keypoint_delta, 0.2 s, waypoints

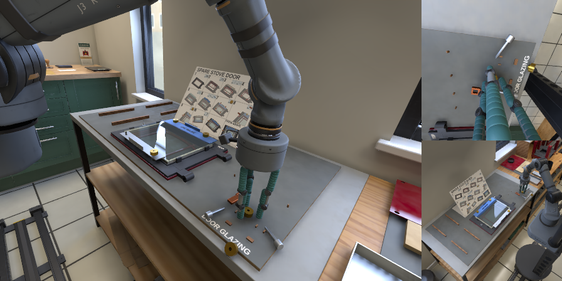R 118 355 380, 0 100 0, 8 0 -100, 37. Base. Camera 385, 3 43 90, 100 -7 0

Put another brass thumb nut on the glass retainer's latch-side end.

R500500500503500463498500537 B500500500
